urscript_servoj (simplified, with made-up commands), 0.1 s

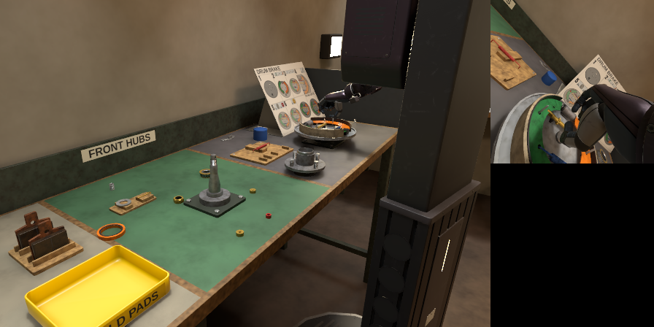R joints 15 82 -61 129 -19 -41 88, 395 -269 115, 35 -3 -94, 92 22 33, 10, tips 15 23 90, 15 56 92, 5 36 62, -8 34 55, -18 33 50. Torso joints 789. Base. Camera -380 765 412, 72 -59 -36, -64 -77 0
servoj([0.2602, 1.4289, -1.0605, 2.2595, -0.3235, -0.7180, 1.5282])
rq_move(223)
set_thumb([0.015, 0.023, 0.090])
set_index([0.015, 0.056, 0.092])
set_middle([0.005, 0.036, 0.062])
set_ring([-0.008, 0.034, 0.055])
set_little([-0.018, 0.033, 0.050])
set_torso([0.789])
set_base([0.000, 0.000, 0.0000])

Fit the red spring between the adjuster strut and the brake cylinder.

servoj([0.2719, 1.2374, -1.1373, 2.2275, -0.7027, -0.8372, 1.7096])
set_little([-0.017, 0.033, 0.050])
set_base([0.000, 0.000, 0.0001])
